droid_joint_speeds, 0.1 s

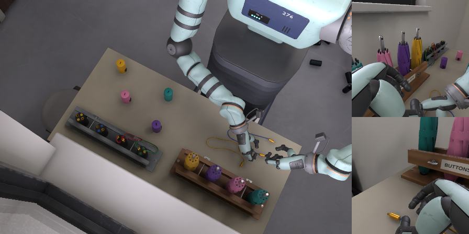R joints 35 9 -62 88 24 -45 90, 380 171 26, -17 67 -72, 97 25 0, 8, tips 15 24 91, 15 54 92, 6 37 62. L joints 19 63 -19 113 120 -63 25, 399 194 180, -35 -61 -71, -87 50 0, 8, tips 15 -25 90, 15 -54 91, 5 -36 62. Torso joints 265. Base. Camera 754 12 1312, -26 -12 -96, -48 88 2

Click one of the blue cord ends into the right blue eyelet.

[0.04, -0.20, -0.06, -0.40, -0.10, 0.26, -0.09, 0.90, 0.000, 0.000, 0.000, 0.000, 0.000, 0.000, 0.000, 0.000, 0.000, 0.02, 0.00, -0.01, 0.01, -0.02, 0.01, 0.03, 0.89, 0.000, 0.000, 0.000, 0.000, 0.000, 0.000, 0.000, 0.000, 0.000, 0.000, 0.000, 0.000, 0.00]
